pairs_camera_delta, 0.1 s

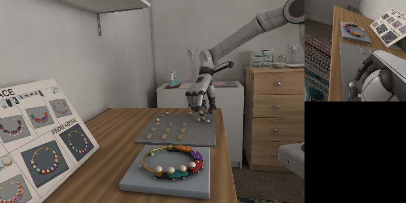R 253 63 1003, 21 97 8, -70 20 -69, 9, tips 24 45 154, 25 89 157, 9 62 105, -14 57 94, -30 55 85. Base. Camera 334, -6 -97 -22

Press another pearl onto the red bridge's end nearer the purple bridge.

position x=+0 y=+0 z=-1 grip=+1 thumb thumb_x=+0 thumb_y=+0 thumb_z=+0 index index_x=+0 index_y=+0 index_z=+0 middle middle_x=+0 middle_y=+0 middle_z=+0 ring ring_x=+0 ring_y=+0 ring_z=+0 little little_x=+0 little_y=+0 little_z=+0 | base forward=+0 left=+0 turn_left=+0.0
